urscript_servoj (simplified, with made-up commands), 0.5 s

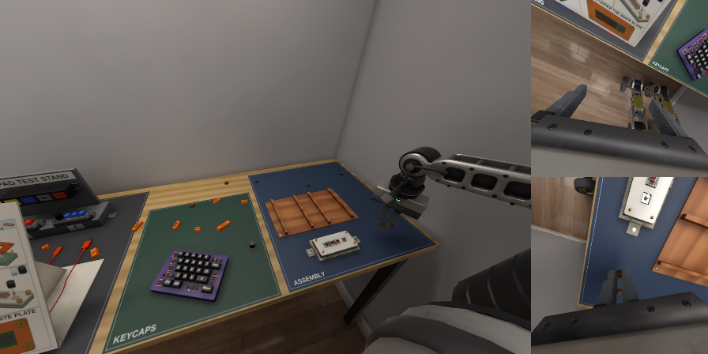R joints 96 109 -108 110 -96 79 -105, 255 -521 887, 0 0 -100, 95 30 0, 11. L joints 1 116 15 129 -61 86 -139, 297 314 1081, 0 0 -100, 0 -100 0, 110. Torso joints 415. Base. Head -29 36. Camera 117 -42 1305, 71 -39 -58, -48 -88 0
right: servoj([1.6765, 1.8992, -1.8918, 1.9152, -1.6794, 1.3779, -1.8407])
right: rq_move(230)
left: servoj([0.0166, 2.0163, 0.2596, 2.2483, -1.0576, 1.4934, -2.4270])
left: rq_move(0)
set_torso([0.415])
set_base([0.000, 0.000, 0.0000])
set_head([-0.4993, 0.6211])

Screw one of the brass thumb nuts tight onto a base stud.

right: servoj([1.5997, 1.7108, -1.8539, 2.0214, -1.6859, 1.3409, -2.5152])
right: rq_move(239)
left: servoj([0.0175, 2.0166, 0.2606, 2.2475, -1.0555, 1.4946, -2.4274])
set_torso([0.414])
set_base([0.000, 0.000, 0.0001])
set_head([-0.4977, 0.6209])
